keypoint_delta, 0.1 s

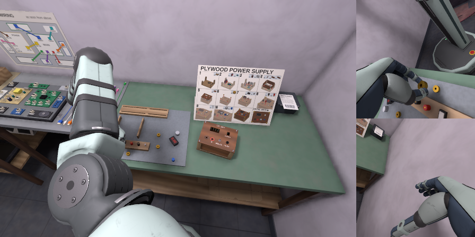R 521 214 -183, 0 100 0, 69 0 73, 81, tips 13 -10 103, 18 89 104, 3 90 105, -11 90 102. L -260 657 370, 0 100 0, -74 0 68, 5, tips 13 -26 104, 14 -51 106, 5 -37 54, -9 -35 49. Base. Head 43 52. Camera 764, 0 79 62, 100 0 0

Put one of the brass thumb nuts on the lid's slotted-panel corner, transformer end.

R500500500499500500499500500 L537488513501500493499500507t501490497i501510497m500500499r500500499 B500500500
